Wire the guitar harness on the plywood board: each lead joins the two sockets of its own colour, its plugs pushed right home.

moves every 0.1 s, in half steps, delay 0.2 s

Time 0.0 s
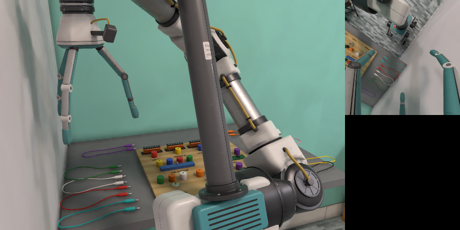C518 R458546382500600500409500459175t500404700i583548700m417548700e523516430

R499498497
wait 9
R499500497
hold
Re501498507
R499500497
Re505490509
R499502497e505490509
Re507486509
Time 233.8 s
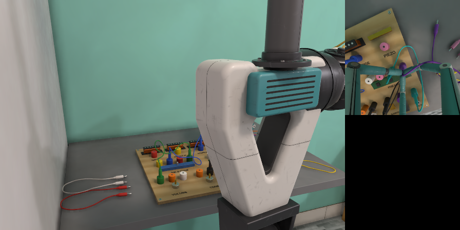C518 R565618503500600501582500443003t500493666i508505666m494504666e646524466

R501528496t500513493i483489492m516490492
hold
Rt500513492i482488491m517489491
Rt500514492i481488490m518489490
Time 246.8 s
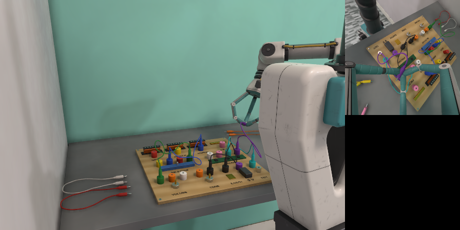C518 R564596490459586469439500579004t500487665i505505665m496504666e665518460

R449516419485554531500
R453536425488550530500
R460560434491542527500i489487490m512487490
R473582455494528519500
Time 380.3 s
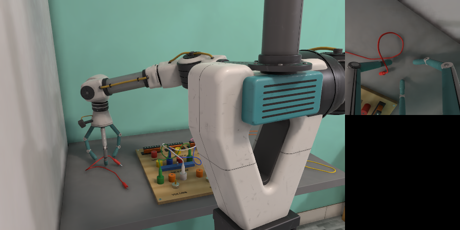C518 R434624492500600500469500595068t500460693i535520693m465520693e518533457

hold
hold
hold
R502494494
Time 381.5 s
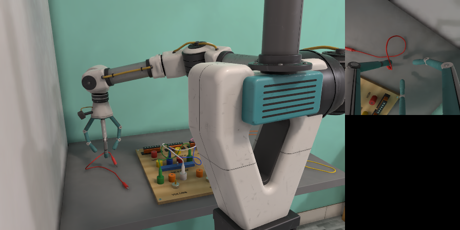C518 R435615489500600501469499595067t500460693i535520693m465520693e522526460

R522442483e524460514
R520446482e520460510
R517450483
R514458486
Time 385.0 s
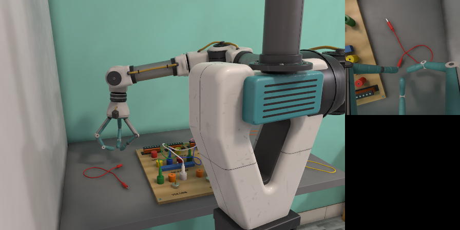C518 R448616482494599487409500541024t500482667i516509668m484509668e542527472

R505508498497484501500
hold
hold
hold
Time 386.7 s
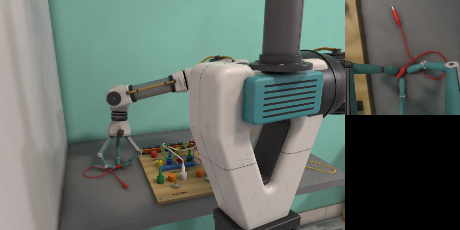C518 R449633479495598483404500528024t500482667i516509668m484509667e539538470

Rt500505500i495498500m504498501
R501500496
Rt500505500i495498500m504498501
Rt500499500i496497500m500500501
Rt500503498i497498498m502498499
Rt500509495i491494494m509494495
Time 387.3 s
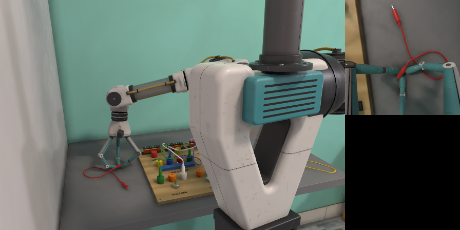C518 R449633480495598483404500528015t500486668i512507668m488507667e539538470

Rt500515491i486492490m515491490
Rt500516490i486490490m515490490
Rt500517490i490490493m511490494
Rm510490495
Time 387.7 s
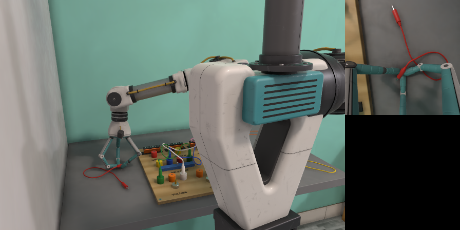C518 R449633479495598483404500528006t500488666i505506664m494506664e539538470

Rt500516491i491489494m509489494
hold
hold
hold
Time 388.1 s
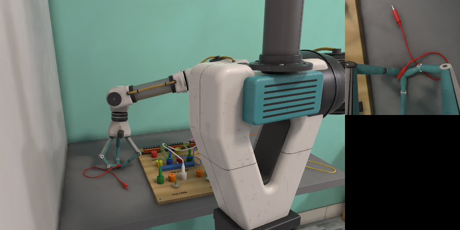C518 R449633479495598483404500528005t500488666i505506664m495506664e539538470

hold
Rt500516490i491488494m508488494
hold
hold
R499486497e496488499
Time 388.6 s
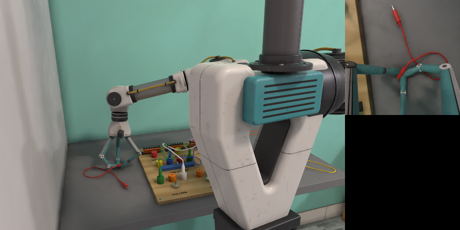C518 R449633479495598483404500528005t500488666i504505664m495505664e539538470

R499472497i493488494m508488494
R499442497
R501418498
R503384499
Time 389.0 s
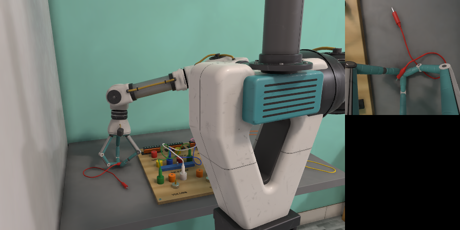C518 R449631479495598483404500528004t500488666i504505664m495505664e539536470

R508366497498504499500t500517489i493488495m507487494e518430509
R531368497490512503500e550432520
R559388498481524505500e585446530
R586418500472532510500
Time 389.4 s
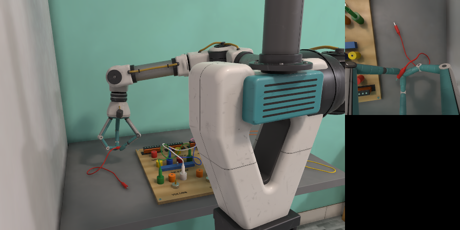C518 R449612479494598483404500530004t500488666i504505665m495505664e542527472

R601444502469538513500t500518488i494488495
R608466500467542517500
R610480499467544519500
R612488500468544521500e676530508
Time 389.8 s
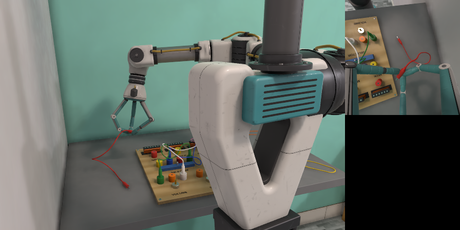C518 R461599479486595473410499544004t500488666i504505665m495505664e561520478

R612494500469544524500i495488495m506487494e680532493
R610500499471544525500e679534477
R608512498472542526500e672542464
R597536500477538525500i496488496e656546455
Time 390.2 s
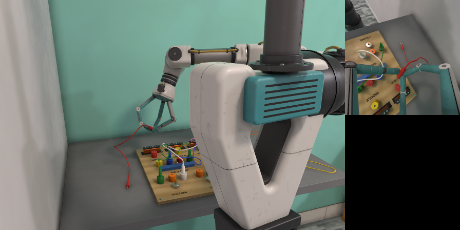C518 R480596479463584461427499568004t500488666i504505665m495505664e591524480

R582564501480532522500
R552588499488522514500
R525600497i497488496m505487495
R506586496
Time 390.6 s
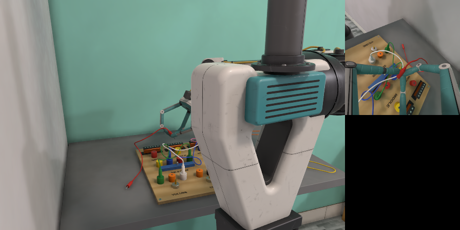C518 R495602479443572461444500583004t500487666i504504665m495505664e618532473

R499564497500500500500
R499532497
hold
R499502497
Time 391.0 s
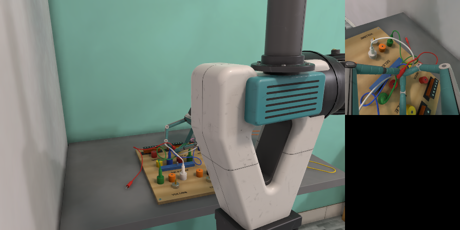C518 R497615479440571462446500584005t500487666i505504665m495504664e621539471

Rt500517490i487491490m513491491
hold
hold
hold
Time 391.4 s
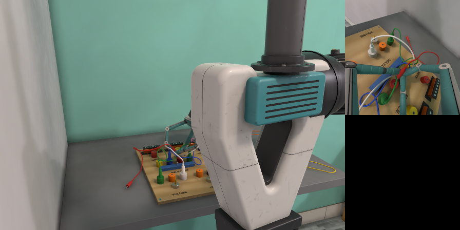C518 R497617479440571462446500584005t500488666i504505665m495505664e621540471

hold
R499496497
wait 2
R502500501
R503506503
R505510504
R504510501
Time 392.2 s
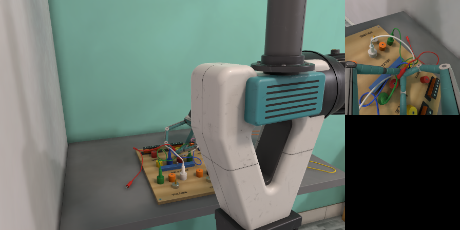C518 R497617479440571462446500584005t500488666i504505665m495505664e621540471

R503508499
R503506499
R504506501
R504506501
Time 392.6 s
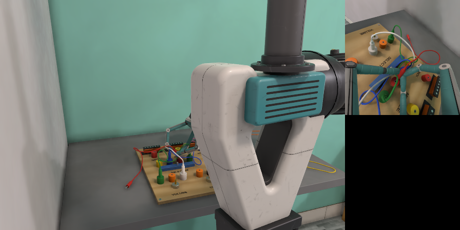C518 R498619480440571462446500584005t500488666i504505665m495505664e621541471

R506502502
R506500500501500498500
R506496502
R506496502503500497500e502486501
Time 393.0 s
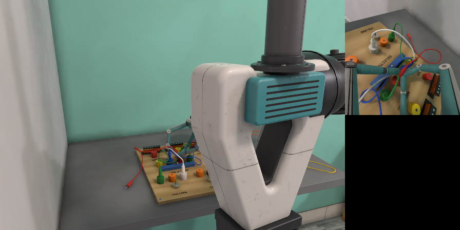C518 R499620481440571462446500584005t500488666i504505665m495505664e621541471

R507496503504500495500e502486501
R509494504504500495500
R511496504504500495500
R511496504504500495500
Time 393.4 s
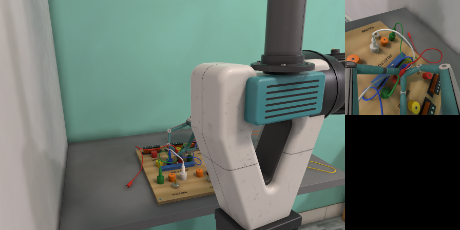C518 R500620481442572463446500584005t500488666i504505665m495505664e621540471

R511498504504500495500
R511498504502500494500
R511500504502500494500
R509500504
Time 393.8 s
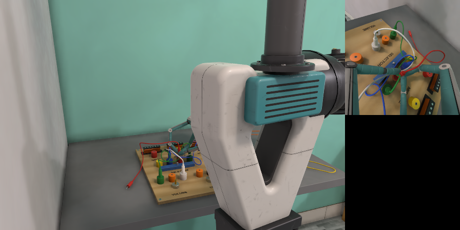C518 R501620482444575465446499584004t500489666i504505665m495506664e622539471

R506500502503500497500
Rt500511495i486494492m512491493
R499502497t500497505i500502504m498499504
Rt500500505i498500504m500498504
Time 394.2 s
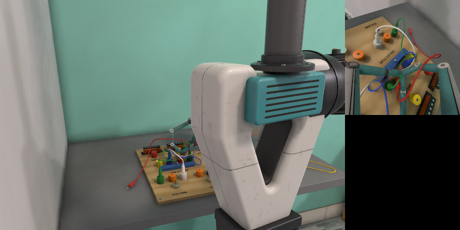C518 R503620483445576465446500584000t500495663i504501663m497504663e622538471

Rt500501503i497499502m501497503
Rt500505500i495498500m504497500
Rt500506499i494497499
Rt500506499m505497499
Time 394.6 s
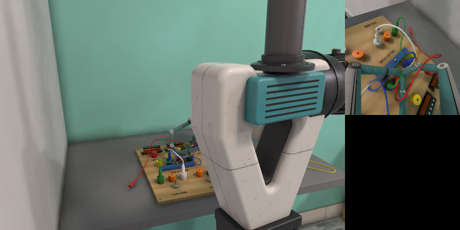C518 R503621483446577466446500584000t500493668i505502669m495503668e622538471

Rt500507499m506496499
Rt500507498
Rt500507495i492495494m506495495
Rt500513490i484491488m514491489
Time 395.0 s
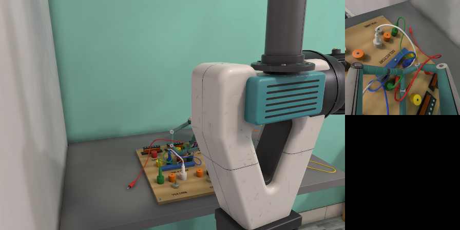C518 R503621483446577466446500584000t500495670i505503671m496504670e622538471

Rt500518486i478487482m520487483
Ri477487483m521487484
Rt500518487
Ri478487484
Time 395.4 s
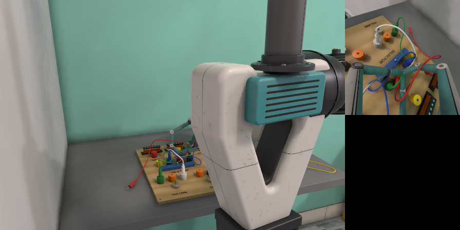C518 R503621483446577466446500584000t500496668i504502669m496503669e622538471

hold
hold
hold
hold
hold
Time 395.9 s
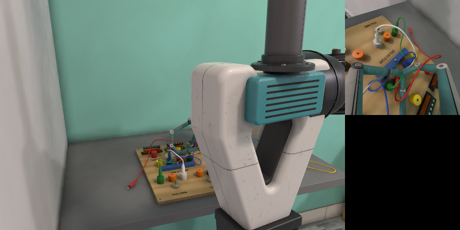C518 R503621483446577466446500584000t500497668i504502669m496503669e622538471

hold
hold
hold
hold
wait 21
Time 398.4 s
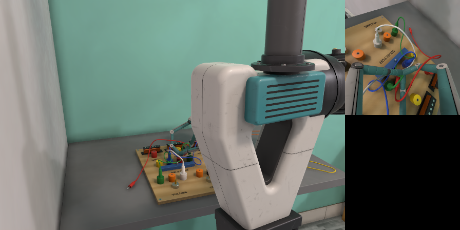C518 R503621483446577466446500584000t500497668i504502669m496503669e622538471

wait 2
R499492497501500498500
R499486497501500496500
R499472497506500491500
R499462497507500488500
R498456499511500483500
R498454499513500479500
